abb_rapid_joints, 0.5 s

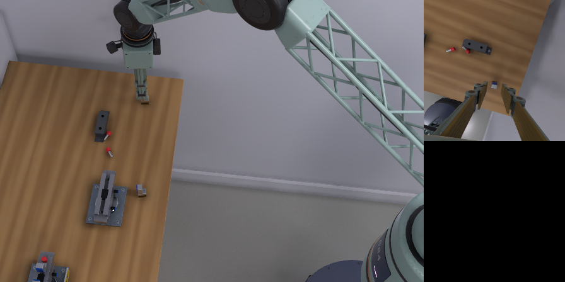R joints 30 60 76 0 45 -39, 842 -474 89, -1 1 -100, 16 -99 -1, 44. Torso joints 273. Base. Camera 635 586 1645, -1 -50 -87, -99 -9 6
MoveAbsJ [30.3,60.3,75.6,0.1,45.1,-39.5], vmax, fine, tool0;
g_MoveTo 44.0;
Set_torso [273.3];
Set_base [0.0,0.0,0.0];

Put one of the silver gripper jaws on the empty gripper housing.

MoveAbsJ [30.3,60.1,76.5,0.1,43.6,-39.5], vmax, fine, tool0;
